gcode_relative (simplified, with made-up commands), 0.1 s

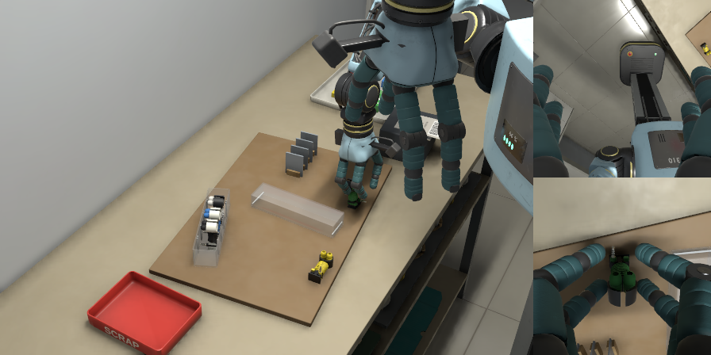R 196 -381 75, -7 10 -99, 82 57 0, 24, tips 19 -22 131, 19 19 131, -19 21 131, -19 -21 131. L 463 197 634, 0 0 -100, 0 -100 0, 112, tips 19 66 131, 19 -66 131, -19 -66 131, -19 66 131. Base. Camera 766 705 1040, -25 -75 -61, -95 32 0

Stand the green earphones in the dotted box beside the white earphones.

T1 G91 G1 X-0.6 Y1.1 Z-0.3 A0.2 B0.1 C0.0 S23.9
